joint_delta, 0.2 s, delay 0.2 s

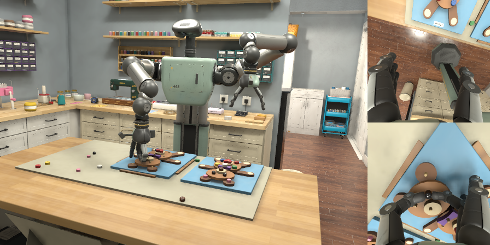R joints 98 0 -125 51 -66 28 -72, 668 -71 902, 1 1 -100, -82 -58 -1, 9, tips 0 -15 128, 23 87 141, 0 12 130, -23 78 145. L joints 167 60 -145 130 -84 34 -125, 373 351 1133, 0 0 -100, 0 -100 0, 126, tips 0 76 145, 23 -74 147, 0 -74 147, -23 -74 147. Torso joints 744. Base. Camera 1864 349 1324, -96 -20 -19, -21 98 4

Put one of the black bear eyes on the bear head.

R499500500500500500500504t500498500i500500500m500502500r500500500 B500500500
